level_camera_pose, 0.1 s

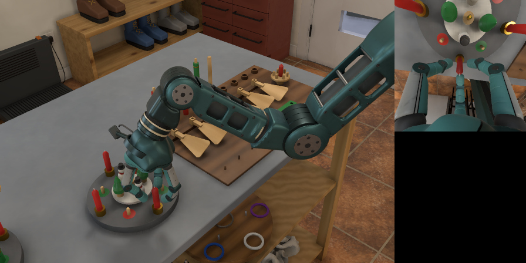R -119 611 611, -1 100 1, 90 1 43, 33, tips 0 -26 152, 21 12 152, -21 12 152. Base. Camera 690, -3 60 80, 100 5 0
R470653403499600501590501543033t500500500i500500500m500500500 B500500500

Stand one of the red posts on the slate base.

R470653403498600501590501543035i501501500m498501500
